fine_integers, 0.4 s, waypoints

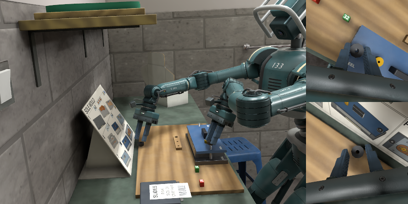R 644 -89 53, 30 30 -91, 71 -70 0, 34. L 375 107 108, 40 13 -91, 30 -95 0, 27. Base. Camera 600 1147 547, -1 -97 -26, -100 3 -5
64418,-8891,5288,-26903,-11197,-5991,3440,37467,10710,10796,-29662,-4542,-6588,2720,0,0,0

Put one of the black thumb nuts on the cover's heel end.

64442,-8909,3483,-26901,-11199,-5992,3440,37469,10726,9911,-29717,-4405,-6582,1931,43,44,6
